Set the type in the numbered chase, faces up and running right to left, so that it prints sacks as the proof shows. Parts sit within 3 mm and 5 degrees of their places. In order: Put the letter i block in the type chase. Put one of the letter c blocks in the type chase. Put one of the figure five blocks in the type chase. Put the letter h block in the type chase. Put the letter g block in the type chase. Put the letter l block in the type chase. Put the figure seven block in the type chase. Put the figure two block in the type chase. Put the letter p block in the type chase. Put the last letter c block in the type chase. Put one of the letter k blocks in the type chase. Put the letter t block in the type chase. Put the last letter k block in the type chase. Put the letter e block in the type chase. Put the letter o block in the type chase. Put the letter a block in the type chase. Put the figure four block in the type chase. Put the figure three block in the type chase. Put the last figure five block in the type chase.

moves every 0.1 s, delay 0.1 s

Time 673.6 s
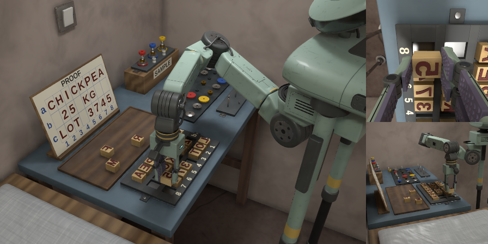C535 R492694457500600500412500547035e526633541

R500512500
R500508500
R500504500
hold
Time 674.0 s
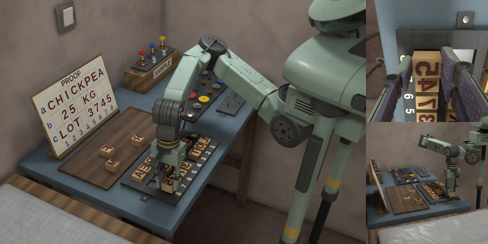C535 R493700456500600500412500547035e525635541

hold
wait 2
R500501501
R500504501
R500506500
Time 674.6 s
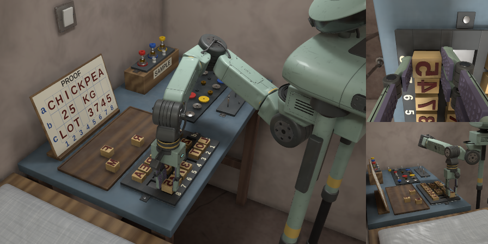C535 R493700456500600500412500547035e525635541

R500506500
R500505500
R500504500
R500503500500500500510
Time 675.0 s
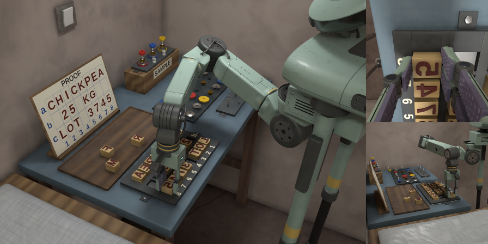C535 R493703457500600500412500547035e524636541

R500502500500500500505
hold
hold
R500499500
R500496500
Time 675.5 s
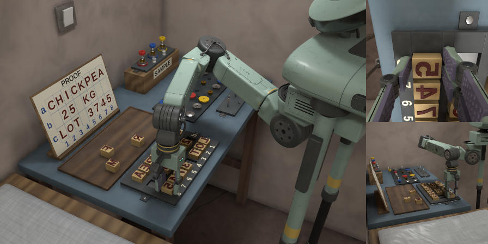C535 R493703456500600500412500547041e524636541

R500493500
R500488500
R500484500
R500483499
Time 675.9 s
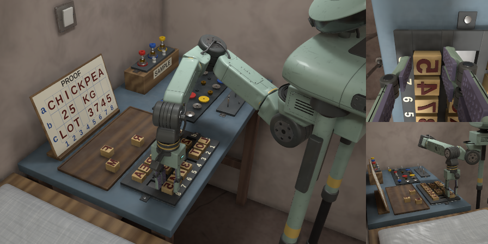C535 R493700456500600500412500547041e525635541

R499483499500500500540
R499476498500500500540e499498497
R499466497500500500540e495504497
R498457497500500500540e495499494
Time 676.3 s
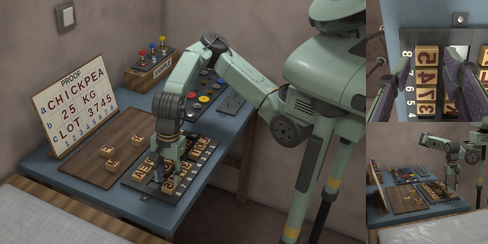C535 R492692456500600500412500547046e525633540

R498453497500500499540
R498455496500500500540
R498460496500500500540
R499471498501500500540
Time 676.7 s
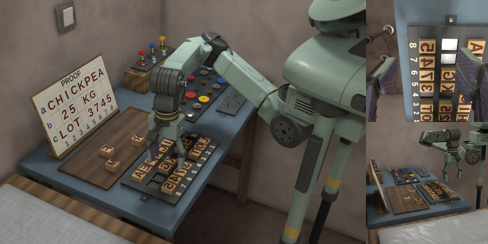C535 R492673455500600500412500547079e525629537

R499481499501500500532
R500491499
hold
hold
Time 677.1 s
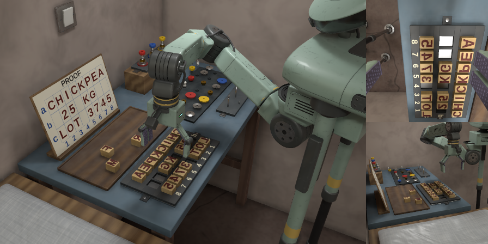C535 R491664454500600500412500547114e525625535

hold
hold
hold
hold
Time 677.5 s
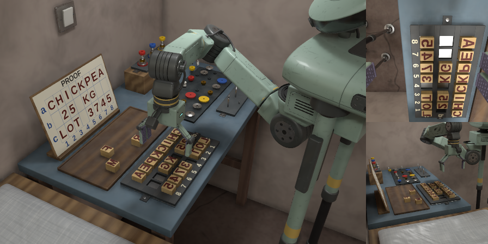C535 R491665454500600500412499547120e525625535

hold
hold
hold
hold
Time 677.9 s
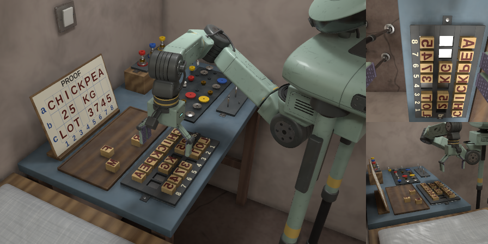C535 R491665454500600500412499547120e525625535

done
